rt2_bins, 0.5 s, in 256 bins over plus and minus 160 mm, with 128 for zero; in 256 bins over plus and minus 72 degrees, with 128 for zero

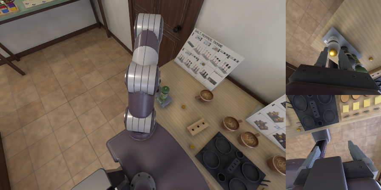R 240 -332 1174, 0 -1 -100, 0 -100 1, 94. L 347 503 1040, 0 0 -100, 56 -83 0, 36. Base. Head 55 60. Camera -21 56 1692, 29 41 -87, 82 -57 0

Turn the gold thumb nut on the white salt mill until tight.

0 128 128 128 128 128 128 0 128 128 128 128 128 117 222 128 128 128 128 128
